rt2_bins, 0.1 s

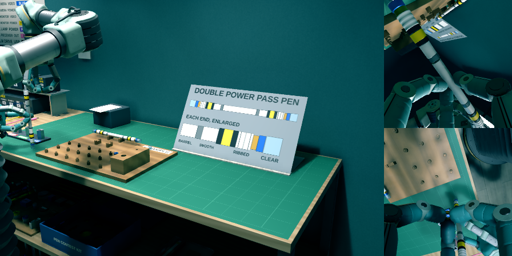R 453 43 214, 0 0 -100, -62 78 0, 7, tips 0 -12 132, 10 5 131, -10 5 132. L 457 143 117, 53 -85 1, 85 53 0, 5, tips 0 16 147, 5 -6 143, -6 -6 144. Base. Camera -281 -974 446, 82 50 -29, 52 -85 0

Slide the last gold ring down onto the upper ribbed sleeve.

0 129 140 133 128 128 113 255 128 128 128 128 128 128 128 128 128 128 128 128 128 128 128 255 128 128 128 128 128 128 128 128 128 128 128 128
